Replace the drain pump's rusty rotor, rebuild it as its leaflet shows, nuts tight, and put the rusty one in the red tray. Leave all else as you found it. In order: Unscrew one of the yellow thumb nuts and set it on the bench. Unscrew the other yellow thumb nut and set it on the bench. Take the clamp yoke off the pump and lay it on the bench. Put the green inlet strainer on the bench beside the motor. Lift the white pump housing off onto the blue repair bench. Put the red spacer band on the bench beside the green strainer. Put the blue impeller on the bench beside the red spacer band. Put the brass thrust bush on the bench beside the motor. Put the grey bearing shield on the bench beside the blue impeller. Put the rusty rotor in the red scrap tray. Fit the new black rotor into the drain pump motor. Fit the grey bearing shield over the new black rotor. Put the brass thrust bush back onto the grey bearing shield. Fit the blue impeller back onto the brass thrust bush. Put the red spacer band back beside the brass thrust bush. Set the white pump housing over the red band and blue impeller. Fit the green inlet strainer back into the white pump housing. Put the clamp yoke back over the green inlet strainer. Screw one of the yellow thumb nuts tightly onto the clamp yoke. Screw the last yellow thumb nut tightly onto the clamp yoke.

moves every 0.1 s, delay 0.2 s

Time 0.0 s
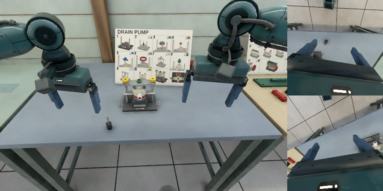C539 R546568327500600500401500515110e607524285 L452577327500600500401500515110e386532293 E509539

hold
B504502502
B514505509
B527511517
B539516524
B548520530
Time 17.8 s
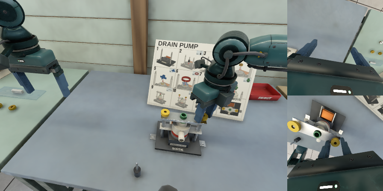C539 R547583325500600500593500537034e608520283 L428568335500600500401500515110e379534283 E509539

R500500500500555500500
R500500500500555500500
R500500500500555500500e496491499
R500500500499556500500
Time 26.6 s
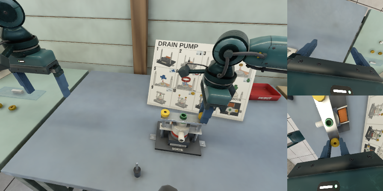C539 R547583325500600500511500599026e609524283 L428569335500600500401500515110e379534283 E509539

R500500499500444500500
R500500499500444501500
R500500499500444501500e501503500
R500500499500445501500
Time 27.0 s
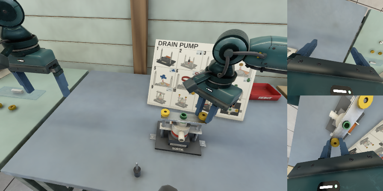C539 R547582325500600500433500574026e609526284 L428568335500600500401500515110e379534283 E509539

R500500499500444501500
R500500499500444501500
R499500499500445501500
R499500499500445501500e501503500
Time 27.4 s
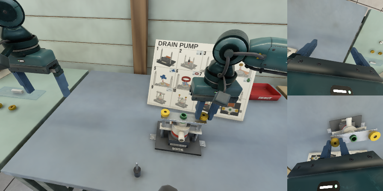C539 R547582325500600500400500500026e609528284 L428568335500600500401500515110e379534283 E509539

R499500499500449501500
R499500499500467501500
R499500499500488501500
hold
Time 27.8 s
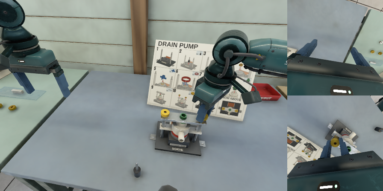C539 R547582325501600500428500431026e609530284 L428569335500600500401500515110e379534283 E509539

hold
R499500499500523501510
R499500499500547501508
R499500499500555501500e499493499
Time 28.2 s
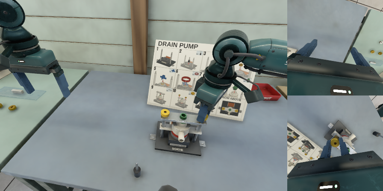C539 R547582325500600500428501431026e609530284 L428569335500600500401500515110e379534283 E509539

R500500500500556500500
R501500500499556500500
R500500500500556501500
R500500500500556500500
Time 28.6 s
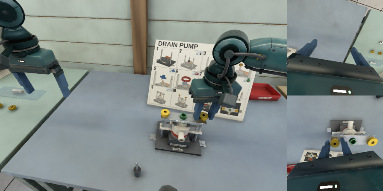C539 R547582325500600500400500505034e609528284 L428569335500600500401500515110e379534283 E509539

R500500500500555500500e499493499
R500500501500555500500
R500500500500555500500
R500500500500555500500e499494499
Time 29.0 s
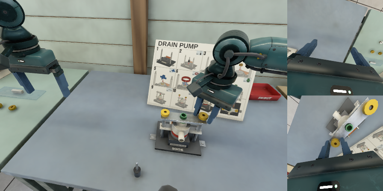C539 R547582325500600500437500578034e609526284 L428568335500600500401500515110e379534283 E509539

R500500500500555500500
R500500500500556500500
R500500500500555501500e500494498
R500500500500555500500
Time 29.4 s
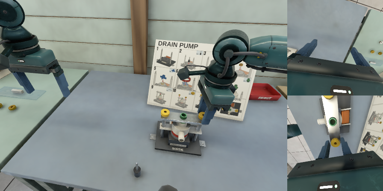C539 R547582325500600500515500599034e609524283 L428568335500600500401500515110e379534283 E509539

R500499500500555500500
R500500500500555500500e498492499
R500500500500556500500
R500500500500555500500
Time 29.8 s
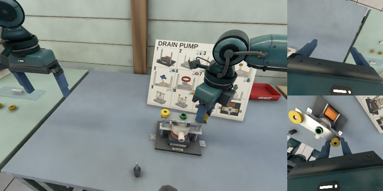C539 R547582325500600500583500555034e608521283 L428568335500600500401500515110e379534283 E509539

R500500500500555500500e498491498
R500500500500555500500
R500500500500555500500
R500500500500555500500
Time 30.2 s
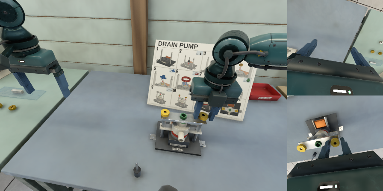C539 R547582325500600500597500475034e607518282 L428569335500600500401500515110e379534283 E509539

R500500500500556500500e497490498
R500500500500556500500
R500500500500556501500
R501500500500556501500e496489497
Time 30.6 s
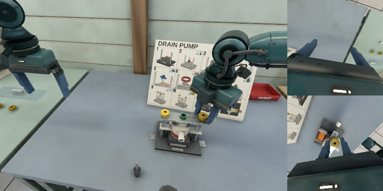C539 R547583325500600500547500412034e606514282 L428569335500600500401500515110e379534283 E509539

R501500500499547500466
R500499500500509500500
R499499500500468500500
R499499499500448500500
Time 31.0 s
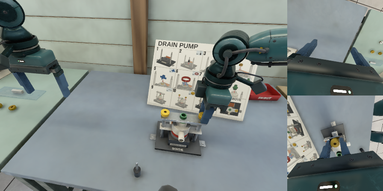C539 R547582325500600500478500402027e605510281 L428569335500600500401500515110e379534283 E509539

R499499499500444500500
R499499499500444500500
R499499499500444500500e503507501
R499499499500444500500
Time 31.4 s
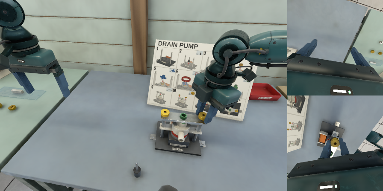C539 R547582325500600500550500413026e606514281 L428568335500600500401500515110e379534283 E509539

R499499499500444500500
R500499499500444500500
R500499499500445500500e503506500
R500498499500444500500
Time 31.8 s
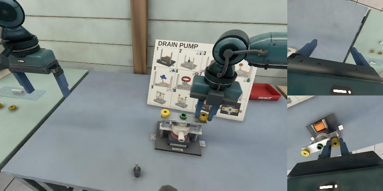C539 R547582325500600500598500478026e607517282 L428568335500600500401500515110e379534283 E509539

R500498499500444500500
R500498499500444500500
R500498499500445500500e502505500
R500498499501445500500
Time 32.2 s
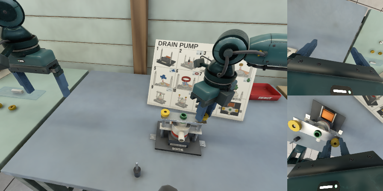C539 R547582325500600500582500557026e608520283 L428568335500600500401500515110e379534283 E509539

R500498499500444500500
R500498499500444500500
R500498499500445501500e501502500
R500497499500445501500
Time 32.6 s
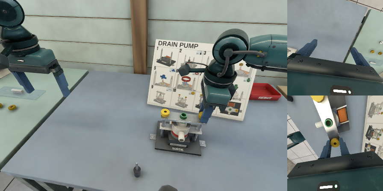C539 R547582325500600500513500599026e608523283 L428568335500600500401500515110e379534283 E509539

R500497499501446500500
R500499500500446500500
R500500500500445500500
R500500500500445500500
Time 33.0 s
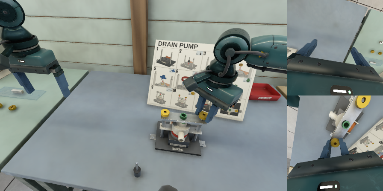C539 R547581325500600501436499577026e609525283 L428569335500600500401500515110e379534283 E509539

R500500500500446500500e501503500
R500500500500445500500
R500500500500448500500
R500500500500468500500
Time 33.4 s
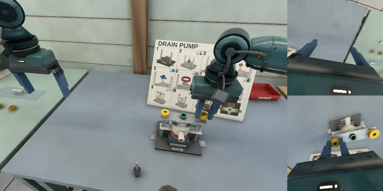C539 R547581325500600500400500504026e609528284 L428569335500600500401500515110e379534283 E509539

hold
hold
hold
R503490501
